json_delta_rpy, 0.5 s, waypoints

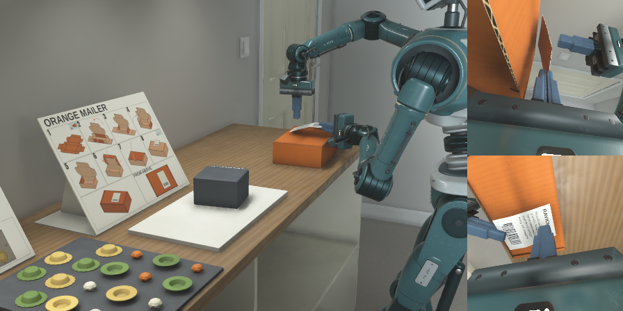R 514 -156 138, -1 -1 -100, 100 6 -1, 0. L 420 -159 108, 85 -52 0, 0 -1 100, 0. Base. Camera -137 1731 548, 41 -87 -27, -90 -43 0

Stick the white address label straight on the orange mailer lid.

{"right": {"position": {"x": 0.3, "y": -0.1, "z": 0.1}}, "left": {"position": {"x": -3.2, "y": 4.9, "z": -17.3}}}
